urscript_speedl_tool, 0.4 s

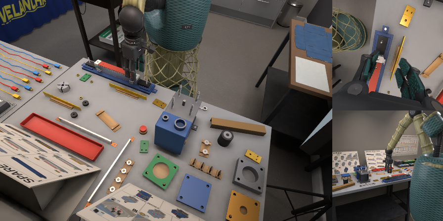R -95 554 655, -1 100 0, -44 0 -90, 54. Base. Camera 668, 6 78 62, 100 -8 0

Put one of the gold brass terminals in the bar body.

speedl(in_tool([0.232, 0.041, 0.057, 0.00, 0.00, 0.11]), a=5)
rq_move(131)
set_base([0.000, 0.000, 0.000])
